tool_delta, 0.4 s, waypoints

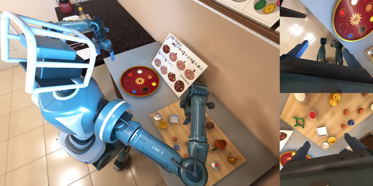R 235 657 319, -1 100 1, -12 1 -99, 110. L -234 571 694, 0 100 0, 85 0 -53, 110. Base. Camera 848, -1 82 57, 100 1 0

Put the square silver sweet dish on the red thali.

R480472585500499501471 L500500500 B500500500
